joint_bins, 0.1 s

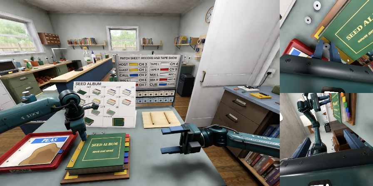R joints 82 70 -105 115 2 45 -23, 370 -110 149, -3 100 -6, -1 -6 -100, 96. L joints 85 53 -83 101 -92 93 167, 468 252 83, 1 -1 -100, -87 -49 0, 19. Torso joints 374. Base. Camera 121 -5 475, 90 -4 -43, -4 -100 0

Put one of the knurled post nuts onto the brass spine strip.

128 128 128 128 128 128 128 223 128 128 128 127 128 128 127 32 128 128 128 128
